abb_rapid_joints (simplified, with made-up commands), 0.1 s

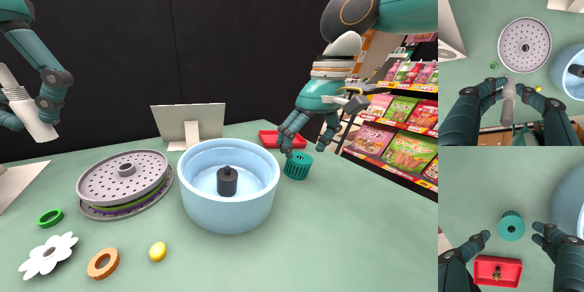R joints 69 70 -59 110 81 -85 -35, 445 -265 77, 0 0 -100, 1 100 0, 70, tips 0 -44 145, 12 43 147, -12 43 147. L joints 85 65 -57 118 -87 96 -18, 415 180 193, 1 0 -100, 1 -100 0, 11, tips 0 14 144, 12 -13 146, -12 -14 146. Torso joints 459. Base. Head -11 30. Camera 195 -17 250, 85 -16 -50, -19 -98 0
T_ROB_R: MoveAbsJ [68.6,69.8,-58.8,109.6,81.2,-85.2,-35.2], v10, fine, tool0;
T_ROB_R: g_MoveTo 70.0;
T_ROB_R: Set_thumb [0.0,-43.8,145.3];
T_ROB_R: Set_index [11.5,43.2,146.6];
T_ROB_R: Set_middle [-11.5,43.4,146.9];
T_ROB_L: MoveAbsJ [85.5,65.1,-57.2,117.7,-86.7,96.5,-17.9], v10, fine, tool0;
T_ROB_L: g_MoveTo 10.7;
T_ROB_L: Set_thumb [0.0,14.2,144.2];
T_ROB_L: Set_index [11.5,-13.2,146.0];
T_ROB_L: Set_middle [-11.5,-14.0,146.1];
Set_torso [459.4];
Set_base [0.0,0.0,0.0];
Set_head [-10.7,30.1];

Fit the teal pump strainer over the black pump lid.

T_ROB_R: MoveAbsJ [67.4,69.2,-59.2,109.0,79.7,-83.8,-35.5], v50, fine, tool0;
T_ROB_R: g_MoveTo 65.2;
T_ROB_R: Set_thumb [0.0,-40.8,145.2];
T_ROB_R: Set_index [11.5,40.7,146.6];
T_ROB_R: Set_middle [-11.5,41.4,146.9];
T_ROB_L: g_MoveTo 0.2;
T_ROB_L: Set_thumb [0.0,-9.0,131.9];
T_ROB_L: Set_index [11.5,4.9,137.9];
T_ROB_L: Set_middle [-11.5,5.6,136.8];
Set_base [0.0,-0.2,0.0];
Set_head [-10.5,30.0];
